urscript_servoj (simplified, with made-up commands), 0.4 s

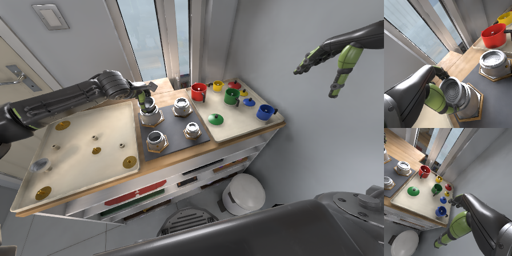R joints 44 94 0 116 97 -95 26, 344 -409 313, 0 0 -100, 100 0 0, 96, tips 15 -12 123, 21 106 124, 4 106 125, -13 107 122, -28 104 102. L joints 90 36 -89 99 49 -64 64, 595 94 121, 17 -5 -98, -97 16 -18, 69, tips 15 -3 125, 24 -87 125, 6 -87 125, -10 -41 62, -21 -40 56. Torso joints 406. Base. Camera 97 -17 500, 62 -13 -77, -20 -98 0
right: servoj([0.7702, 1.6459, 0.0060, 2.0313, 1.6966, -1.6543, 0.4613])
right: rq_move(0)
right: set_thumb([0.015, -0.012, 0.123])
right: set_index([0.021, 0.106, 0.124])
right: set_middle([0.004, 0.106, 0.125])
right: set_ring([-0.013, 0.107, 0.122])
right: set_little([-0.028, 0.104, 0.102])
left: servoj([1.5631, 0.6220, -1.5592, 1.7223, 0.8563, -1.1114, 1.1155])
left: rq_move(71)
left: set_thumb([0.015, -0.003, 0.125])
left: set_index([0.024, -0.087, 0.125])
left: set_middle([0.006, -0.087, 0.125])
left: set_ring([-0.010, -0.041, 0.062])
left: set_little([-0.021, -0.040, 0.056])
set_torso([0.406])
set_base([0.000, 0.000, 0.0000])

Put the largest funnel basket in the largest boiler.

right: servoj([0.7722, 1.6450, 0.0041, 2.0299, 1.6959, -1.6549, 0.4604])
left: servoj([1.5585, 0.6237, -1.5599, 1.7232, 0.8507, -1.1080, 1.1175])
left: rq_move(112)
left: set_thumb([0.014, -0.007, 0.124])
left: set_index([0.024, -0.085, 0.125])
left: set_middle([0.007, -0.087, 0.125])
left: set_little([-0.021, -0.039, 0.056])
set_base([0.000, 0.000, -0.0002])
